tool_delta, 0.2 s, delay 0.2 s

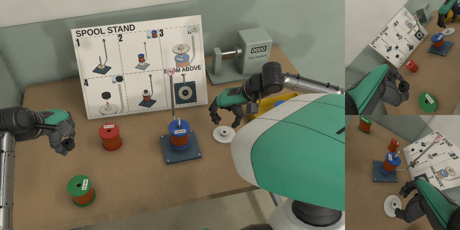R 128 727 666, 1 100 0, -90 1 44, 37, tips 15 21 124, 24 73 125, 6 73 125, -10 40 66, -21 39 60. L -289 608 500, 1 100 1, -19 1 -98, 14, tips 15 -27 124, 15 -67 125, 6 -45 62, -10 -43 56, -22 -42 51. Base. Camera 795, -3 72 69, 100 5 0

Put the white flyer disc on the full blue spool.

R499500538500500500501t500500499i500500500m500500500r500500499l500500500 L500500500500500500486t502487497i501513497r500501500l501500500 B500500500
